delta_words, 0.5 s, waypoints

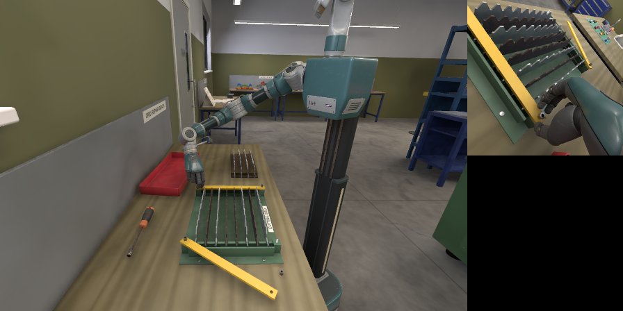R -151 492 858, -1 100 2, 43 2 -90, 22, tips 15 29 124, 24 65 126, 6 65 125, -10 40 66, -21 39 60. Base. Camera 553, 1 38 93, 100 -2 0

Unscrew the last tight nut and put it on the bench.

R right 1 near 1 tipnear 1 cw 48 tipleft 1 open 1t500500500i500501499m500501500r500500500l500500500 B500500500
